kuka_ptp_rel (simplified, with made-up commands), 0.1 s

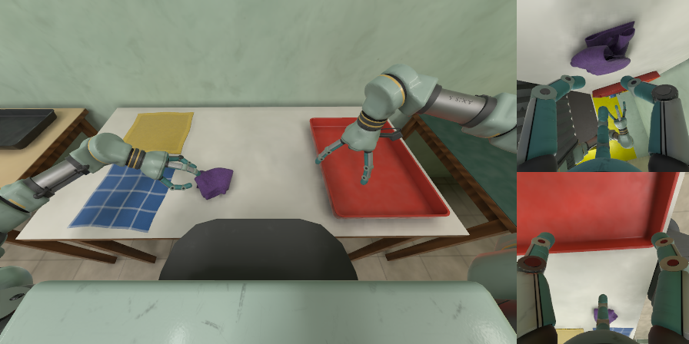R joints 92 55 -91 114 -124 110 57, 445 -276 156, 0 0 -100, -84 54 0, 142, tips 0 -82 146, 71 41 146, -71 41 146. L joints 40 66 -50 106 -85 68 16, 435 230 95, 9 -77 -64, 97 21 -11, 60, tips 0 38 147, 33 -19 147, -33 -18 147. Torso joints 333. Base. Head 0 54. Camera 97 0 587, 58 0 -82, 0 -100 0

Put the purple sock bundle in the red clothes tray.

R: PTP_REL {A1 -0.28, A2 -3.34, A3 -0.04, A4 -0.36, A5 -0.05, A6 -0.05, A7 -0.06}
L: PTP_REL {A1 0.91, A2 1.34, A3 -0.44, A4 2.09, A5 -3.40, A6 -0.14, A7 7.67}
L: GRIP(60.0)
